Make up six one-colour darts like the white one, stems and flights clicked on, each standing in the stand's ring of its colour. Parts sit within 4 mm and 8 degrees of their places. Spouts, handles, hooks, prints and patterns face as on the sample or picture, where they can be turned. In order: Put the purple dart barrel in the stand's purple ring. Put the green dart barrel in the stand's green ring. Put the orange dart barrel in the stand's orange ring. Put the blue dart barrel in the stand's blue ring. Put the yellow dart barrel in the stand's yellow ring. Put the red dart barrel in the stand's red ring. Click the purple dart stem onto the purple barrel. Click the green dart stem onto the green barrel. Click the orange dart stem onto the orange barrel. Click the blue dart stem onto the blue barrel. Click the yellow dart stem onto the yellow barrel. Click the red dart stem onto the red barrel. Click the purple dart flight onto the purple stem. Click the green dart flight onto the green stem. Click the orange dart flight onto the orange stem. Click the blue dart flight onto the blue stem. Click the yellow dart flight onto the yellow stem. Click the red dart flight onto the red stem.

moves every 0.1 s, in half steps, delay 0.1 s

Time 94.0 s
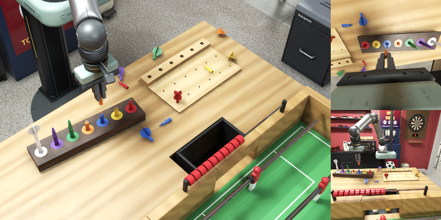C549 R449750472500600501418501443007e425653551

R457524467
R479528484500502500500
R494518495
hold
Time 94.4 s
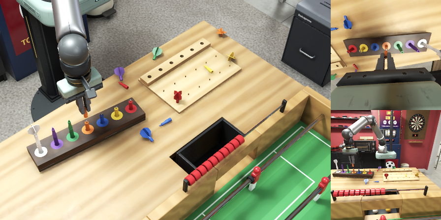C549 R441755466500600501417501444007e421658545

hold
hold
R500506500
R500510500
R500512500
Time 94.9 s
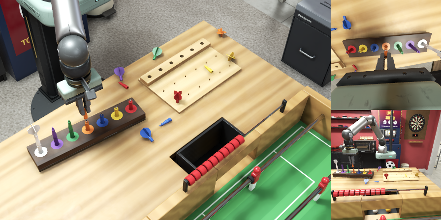C549 R441755465500600501417501444007e421659545

R500512500
R500510500
R500508500
R500506500
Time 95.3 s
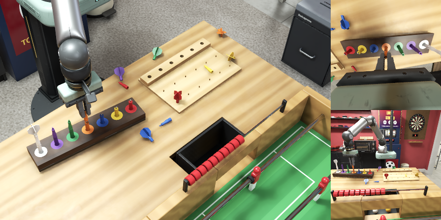C549 R441758465500600501417501444007e421660544

R500508500
R500508500
R500508500
R500506500
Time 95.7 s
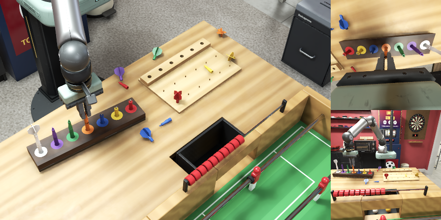C549 R441760465500600501417501444007e421660543

hold
hold
R500508500
R500516500
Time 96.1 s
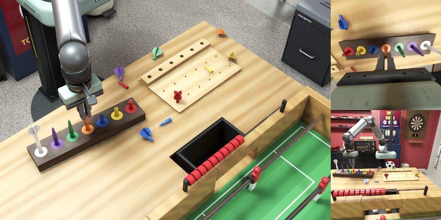C549 R441760465500600501417501444007e421661543

R500524500
R499530501
R500530503
hold
